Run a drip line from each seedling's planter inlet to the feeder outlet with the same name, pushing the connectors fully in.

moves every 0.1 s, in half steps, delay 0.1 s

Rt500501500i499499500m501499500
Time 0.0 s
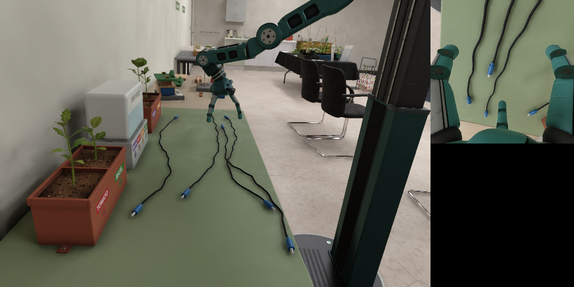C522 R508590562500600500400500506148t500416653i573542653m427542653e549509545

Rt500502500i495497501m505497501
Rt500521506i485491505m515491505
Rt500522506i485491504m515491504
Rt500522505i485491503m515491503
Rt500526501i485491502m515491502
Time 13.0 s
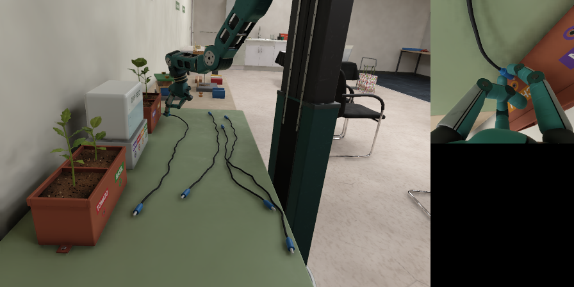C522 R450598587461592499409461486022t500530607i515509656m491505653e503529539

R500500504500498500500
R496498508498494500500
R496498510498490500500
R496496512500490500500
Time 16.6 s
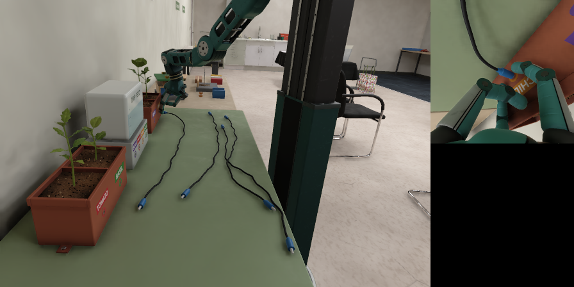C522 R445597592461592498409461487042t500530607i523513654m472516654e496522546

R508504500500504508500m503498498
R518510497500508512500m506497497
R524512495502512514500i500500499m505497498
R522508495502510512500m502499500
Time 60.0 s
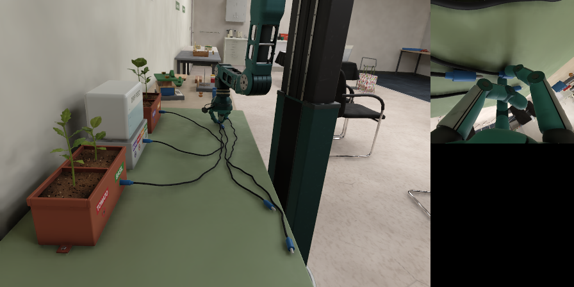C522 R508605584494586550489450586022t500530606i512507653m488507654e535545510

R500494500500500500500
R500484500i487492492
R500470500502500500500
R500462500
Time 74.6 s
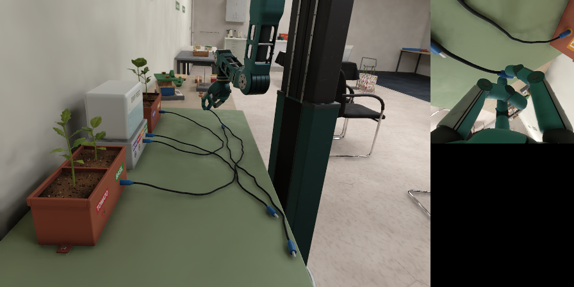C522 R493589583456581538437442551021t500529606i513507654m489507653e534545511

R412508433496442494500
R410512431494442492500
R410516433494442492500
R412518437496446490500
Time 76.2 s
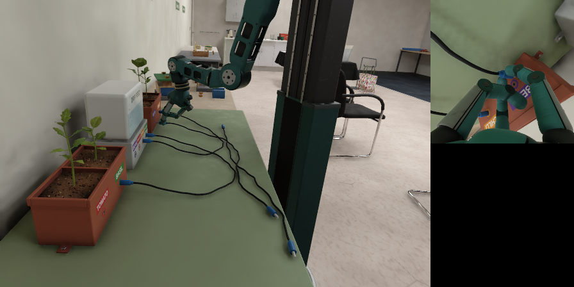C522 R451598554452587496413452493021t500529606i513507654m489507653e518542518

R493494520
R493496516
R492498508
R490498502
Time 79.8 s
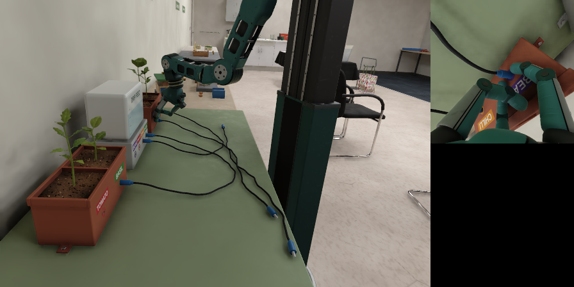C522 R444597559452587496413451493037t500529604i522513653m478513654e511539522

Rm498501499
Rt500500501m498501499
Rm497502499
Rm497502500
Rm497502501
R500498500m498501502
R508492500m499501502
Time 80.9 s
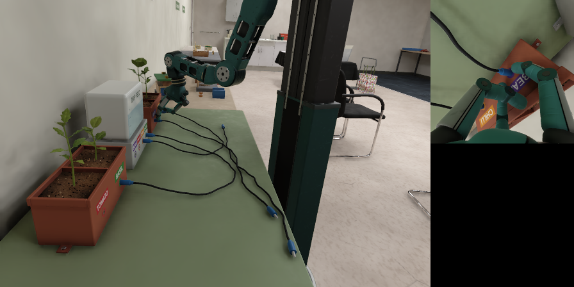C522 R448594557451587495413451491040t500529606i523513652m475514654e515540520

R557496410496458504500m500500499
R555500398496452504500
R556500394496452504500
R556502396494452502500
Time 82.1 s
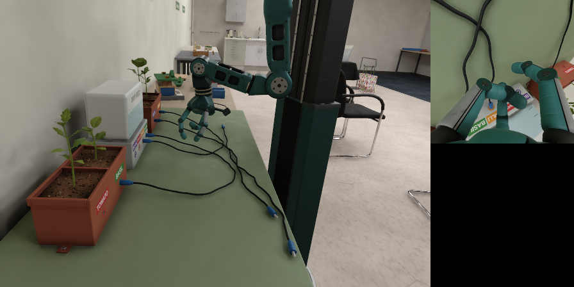C522 R486592491481584449459446426039t500529606i523513652m476514653e555543503

R556500394496456500500
R558498396494458500500
R561496398494460500500
R567494400496462504500
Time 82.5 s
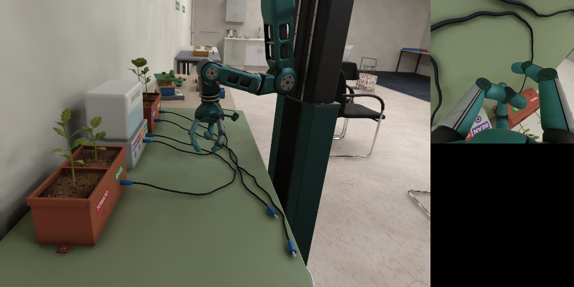C522 R499592469500583444485445418039t500529606i523513652m476514653e556543513

R571494404496464506500
R573496404496466506500
R573502404498468504500
R575508404502468504500
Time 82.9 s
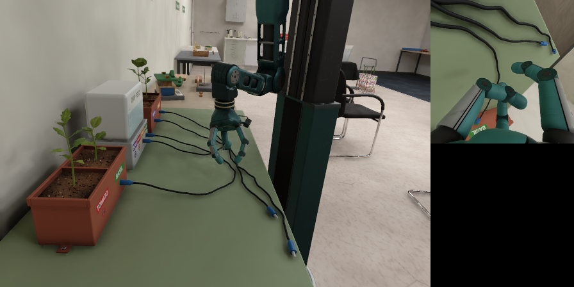C522 R515591448512582445511443418039t500529606i523513652m476514653e548543518

R571512406504468506500
R563514418504472504500
R552514432504478504500
R538510451504484504500
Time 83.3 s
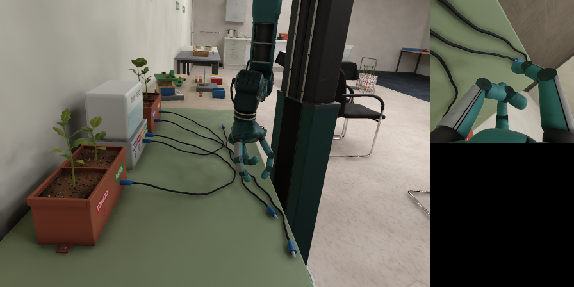C522 R531593429521584451532446422039t500529606i523513652m476514653e538545507

R525506469502490502500
R510502486
R502500496
hold
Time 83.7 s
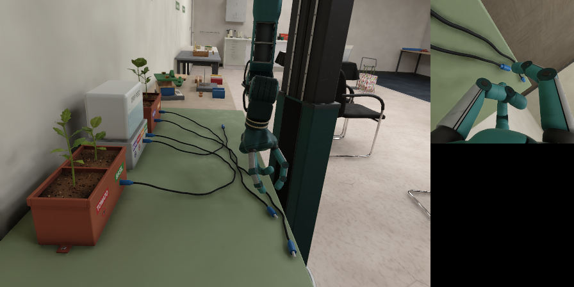C522 R537595421523586454540449424039t500529606i523513652m476514653e537545499

hold
R500504494500502500500
R502508486500508500500
R505516474502514500500
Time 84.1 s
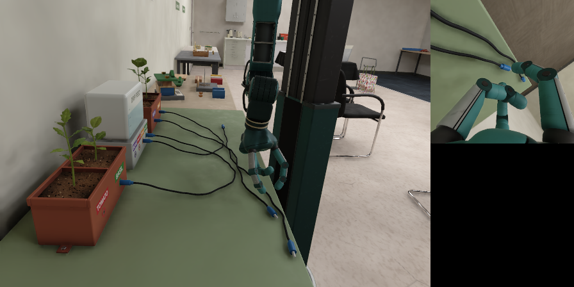C522 R537595421523586454539449424039t500529606i523513652m476514653e537545499

R507526466502518500500
R507534470502516500500
R505538482502510500500
R502530492500504500500
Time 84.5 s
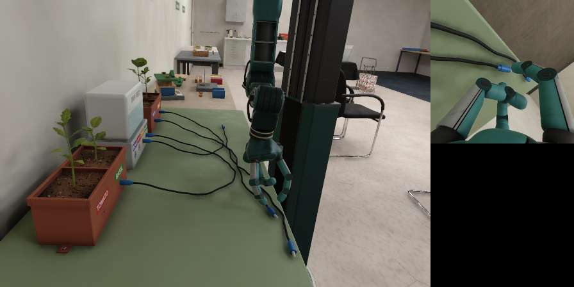C522 R538601415518586453530450419039t500529606i523513652m476514653e537544493

R500518498
hold
hold
R500500500
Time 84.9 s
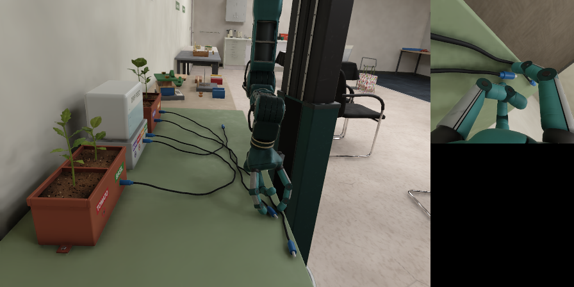C522 R538605414517586453528450418039t500529606i523513652m476514653e537544492

hold
Ri493496501m508496500
Ri494496501m506496501
Ri494496501m506496501
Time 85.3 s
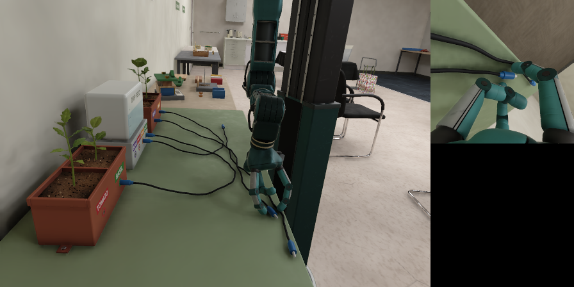C522 R539605414517586453528450418038t500529606i523513653m477513653e537544492

Ri492495499m507496500
Ri491495498m508496499
Ri490494498
Ri492495498
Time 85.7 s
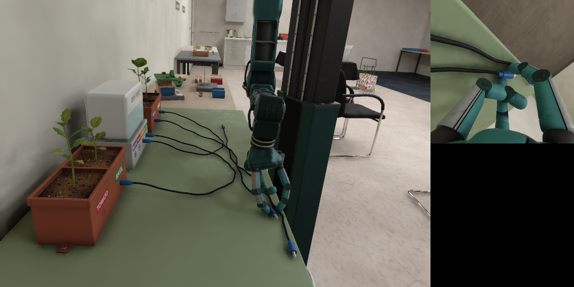C522 R539605414517586452528449419028t500529606i519511655m486508653e537544492

hold
hold
hold
hold
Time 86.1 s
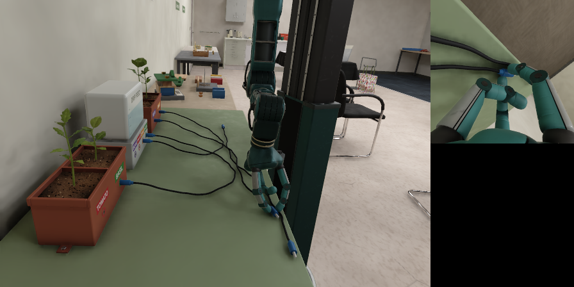C522 R539605413518586452528449419024t500529606i517510655m489506653e537544492

R498496500
R500484500500500500500
R502468500i493496497
R500460500i491495496m502499499
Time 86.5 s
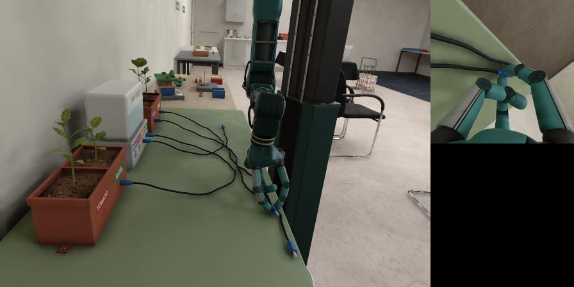C522 R539602413518586452528449419022t500529606i514508654m489507653e537544493

R500466500i488493494
R500478500i488493493m504498498
R500488500i488493493m506496497
Ri502501501m501499499
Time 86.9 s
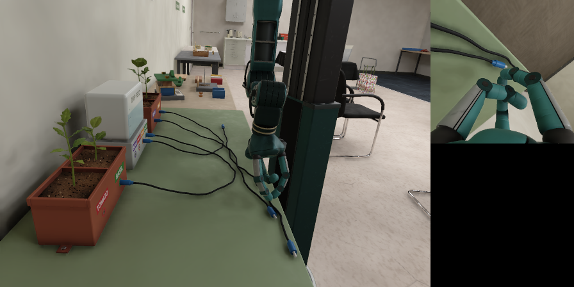C522 R539596414518586452528449419013t500529606i503502648m490506652e537544492

Ri507504504m500500501
Rm499500500
Rt500500497i508505502m494504499
Rt500499497i506504500m494504500
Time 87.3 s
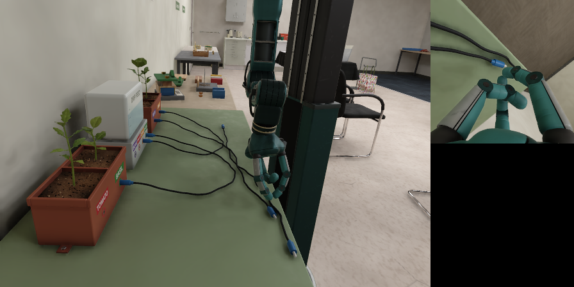C522 R539596413518586452528449419017t500529606i508505652m490506652e537544492

Ri506504499m494504499
Ri507504500m492505500
Ri509505501m492505501
Rt500501500i509505501
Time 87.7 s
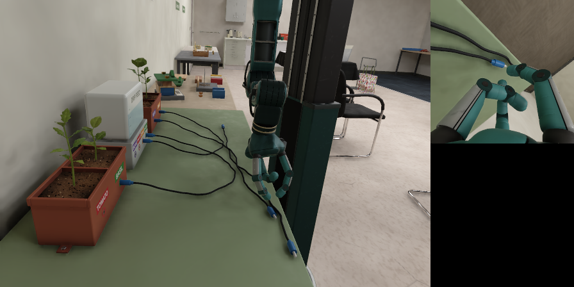C522 R539596413518586452528449419029t500528603i516509651m481511651e537544492

Rt500501501i506503501
Rt500501502
hold
Rt500500502
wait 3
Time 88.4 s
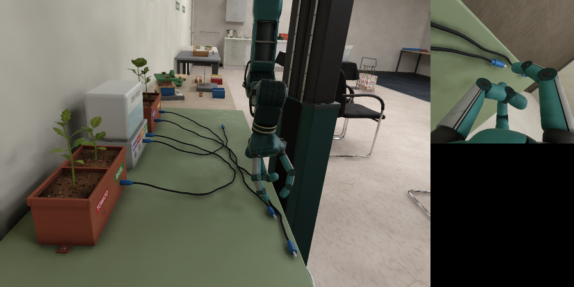C522 R539596413518586452528449419039t500529606i523513652m477514653e537544492

R500504500500502500500
R500508500500506500500
R500518500500512502500
R500526502500516502500
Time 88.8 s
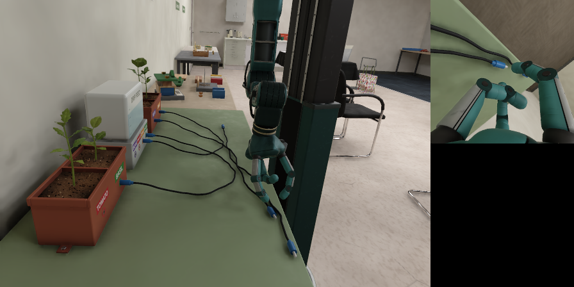C522 R539597413516586452526449418039t500529606i523513652m477514653e537544492

R500534502502512502500
R500534500502508500500
R500526500500504500500
R500516500
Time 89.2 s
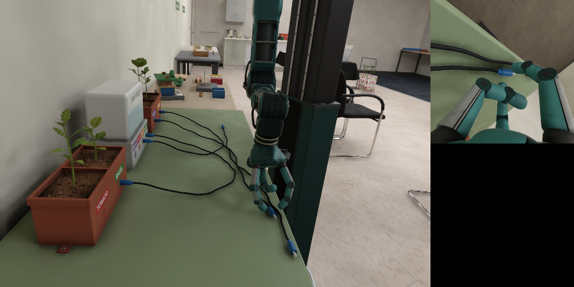C522 R539604413511587451519450415039t500529606i523513652m477514653e537544493

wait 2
R500500500
hold
Ri494496501m507496500
Rm506496501
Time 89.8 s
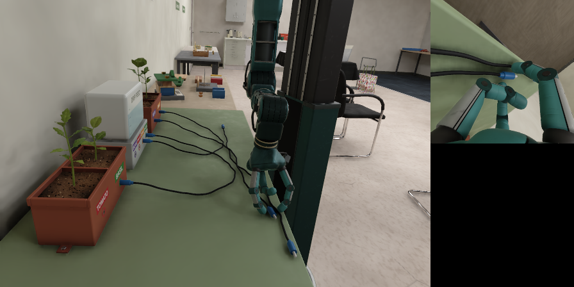C522 R539606414511587451519450416039t500529606i523513652m477514653e537544493

Ri494496501m506496501
Ri492496500m508496500
Ri492495499m508496499
hold
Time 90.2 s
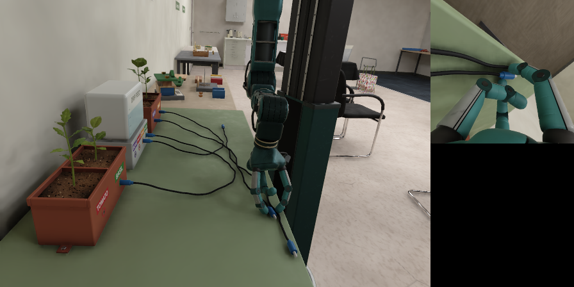C522 R539605413511586451519450416029t500529607i518510654m484509654e537544493

hold
Ri492495497m504498498
Ri491495496m505497497
Rm506496496
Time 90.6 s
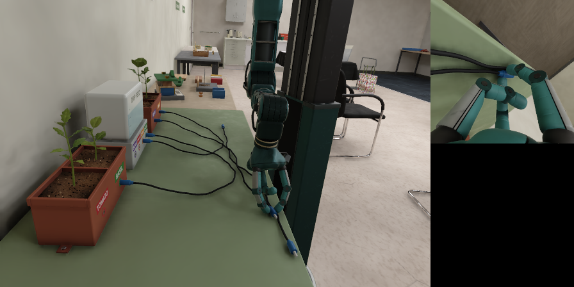C522 R539605413511586451519449416024t500529606i515508654m488507653e537544493

Rm507496496
Rm507496496
Rm508496497
R498502502
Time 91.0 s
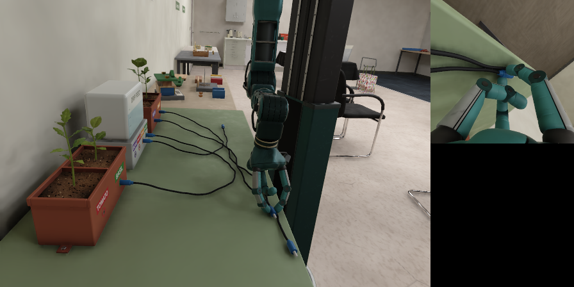C522 R539605413511586451519449416022t500529606i514508654m489506652e537544493

R500494502500500500500
R500484500498500500500
R500470498
R500462500498500500500
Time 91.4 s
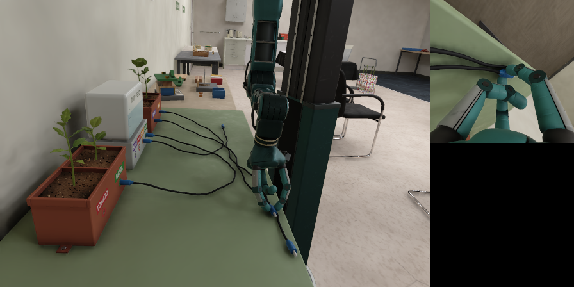C522 R539604413511586450519449416022t500529607i514508654m490506653e537544493

R500466500
R500478500
R500488500
hold
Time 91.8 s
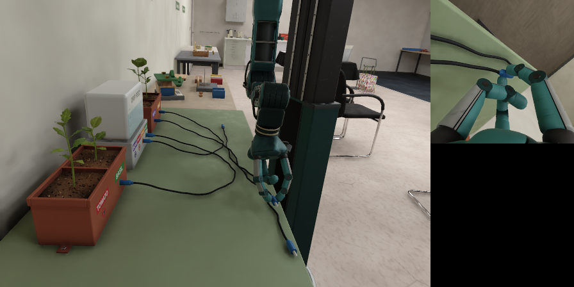C522 R539597413511586449519448417022t500529606i514508654m490506653e537544493

hold
hold
R492496506498506500500
R482492513496512500500
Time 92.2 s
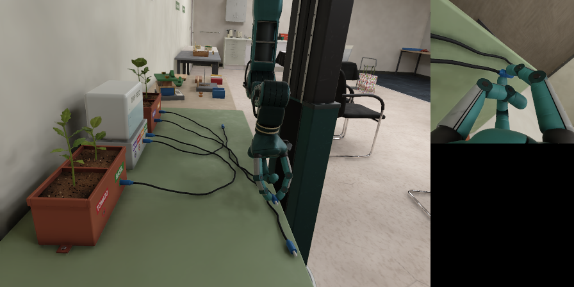C522 R539596413511586449519448417022t500529607i514508654m490506653e537544494

R467486525494522500500
R453482534492532498500
R438478546492542500500
R426476552492548502500
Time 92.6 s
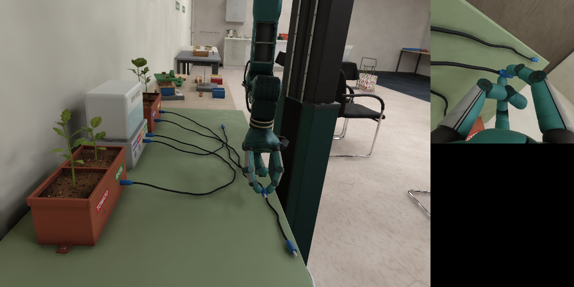C522 R532593418503583445505445417022t500529606i514508654m490506653e537545501

R420482555492552502500
R418488555494554500500
R416496555498556500500
R414500553500556502500
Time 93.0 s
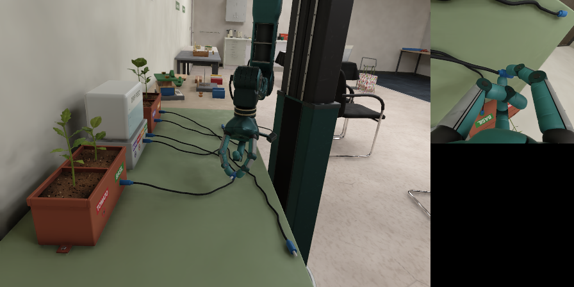C522 R514589430481580443474440424022t500529606i514508654m490506653e540545511

R414502555502556502500
R414504555502556500500
R414504553502554498500
R412504551502554498500
